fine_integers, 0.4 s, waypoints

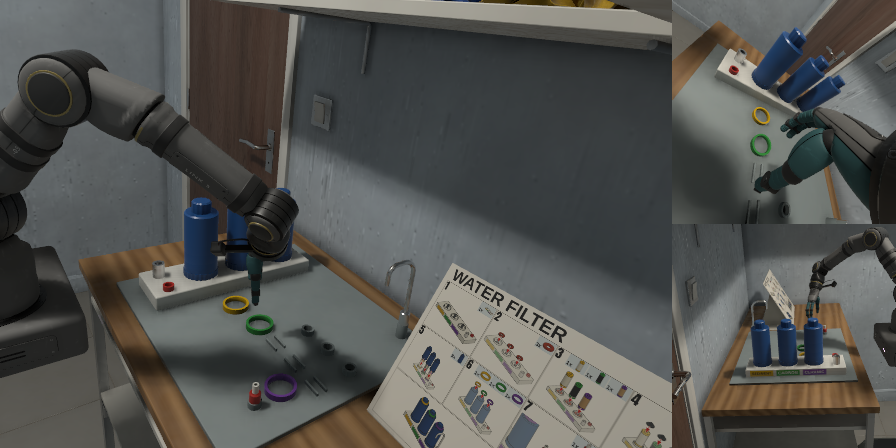R 439 -182 163, 0 0 -100, 48 88 0, 70, tips 13 -2 105, 20 80 105, 6 80 105. Base. Camera 66 -805 608, 61 69 -39, 78 -62 12
43919,-18199,16276,-7749,-30430,-39,6972,1268,-210,10481,2032,8015,10500,554,8029,10538,0,0,0

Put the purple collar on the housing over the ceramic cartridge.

43603,-29398,6780,-8070,-30404,57,6973,1259,-254,10480,2028,8037,10497,584,8028,10524,-15,5,1
